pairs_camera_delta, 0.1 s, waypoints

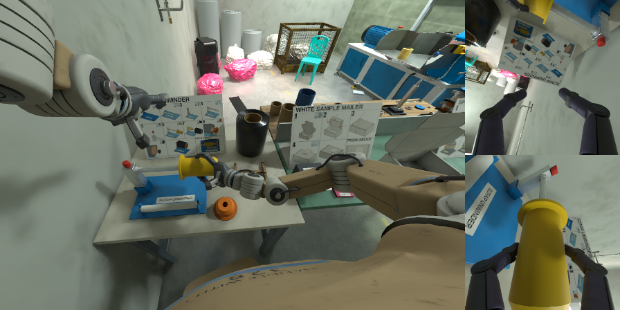R -131 46 604, -81 -21 56, -1 -93 -36, 65, tips 0 -43 146, 0 39 146. L -222 -111 399, -18 -15 97, -88 47 -9, 53, tips 0 35 146, 0 -34 146. Base. Head -21 47. Camera 623, 0 -68 -74

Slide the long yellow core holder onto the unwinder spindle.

R: position x=-20 y=+1 z=-3 rotation rx=+0.4 ry=+0.3 rz=-0.2 grip=-14 thumb thumb_x=+0 thumb_y=+30 thumb_z=-7 index index_x=+0 index_y=-42 index_z=-14 | L: position x=+1 y=+0 z=+0 grip=+1 thumb thumb_x=+0 thumb_y=+1 thumb_z=+0 index index_x=+0 index_y=+0 index_z=+0 | base forward=+0 left=+0 turn_left=+0.0 | head pan=+0.1 tilt=+0.0
